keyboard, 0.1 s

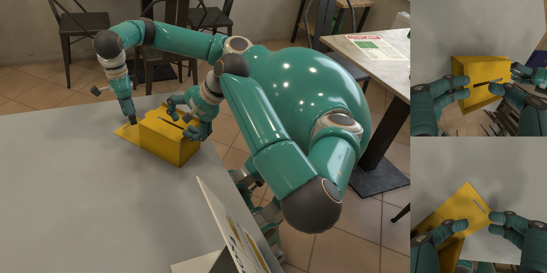R -176 609 763, 19 98 -4, -36 10 93, 31, tips 0 -25 130, 12 23 131, -12 23 131. L -23 524 634, -44 86 25, -74 -50 45, 28, tips 0 24 130, 12 -21 129, -12 -21 129. Base. Camera 639, 5 66 75, 100 -8 0

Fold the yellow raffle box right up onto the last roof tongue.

R> a1 f1 w2 k1 q7 j2 x1 L> z3
